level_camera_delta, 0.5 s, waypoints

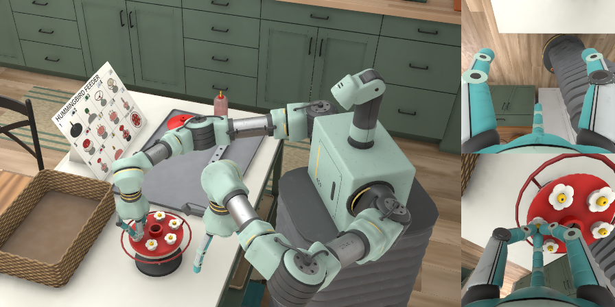R -268 1212 1128, 0 100 0, 100 0 -3, 5, tips 0 -11 144, 10 5 144, -8 4 143. L -9 1039 910, 0 100 0, -23 0 97, 142, tips 0 82 147, 71 -41 147, -71 -41 147. Base. Camera 1362, 1 63 78, 100 -1 0

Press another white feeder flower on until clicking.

R547484468500500500510t500496502i504503502m495503503 L502499500500500500500 B500500500
